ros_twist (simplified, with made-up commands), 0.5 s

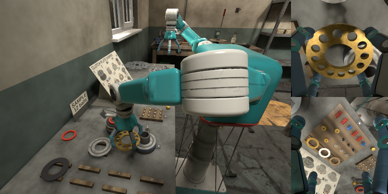R 280 -292 1152, 0 0 -100, 0 100 0, 126, tips 0 -72 123, 71 0 123, 0 71 123, -71 0 123. L 437 331 939, 0 0 -100, 62 -79 0, 98, tips 0 56 124, 56 0 123, 0 -55 123, -55 0 124. Camera 318 713 1366, 11 -85 -51, -99 -13 1

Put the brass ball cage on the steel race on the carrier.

right_twist: {linear: {x: 0.000, y: 0.000, z: 0.000}, angular: {x: 0.00, y: 0.00, z: 0.00}}
right_gripper: {position: 0.126}
right_thumb: {thumb_x: 0.000, thumb_y: 0.000, thumb_z: 0.000}
right_index: {index_x: 0.000, index_y: 0.000, index_z: 0.000}
right_middle: {middle_x: 0.000, middle_y: 0.000, middle_z: 0.000}
right_ring: {ring_x: 0.000, ring_y: 0.000, ring_z: 0.000}
left_twist: {linear: {x: -0.111, y: -0.097, z: -0.010}, angular: {x: 0.00, y: 0.00, z: 0.00}}
left_gripper: {position: 0.083}
left_thumb: {thumb_x: 0.000, thumb_y: 0.000, thumb_z: 0.000}
left_index: {index_x: 0.000, index_y: 0.000, index_z: 0.000}
left_middle: {middle_x: 0.000, middle_y: 0.000, middle_z: 0.000}
left_ring: {ring_x: 0.000, ring_y: 0.000, ring_z: 0.000}
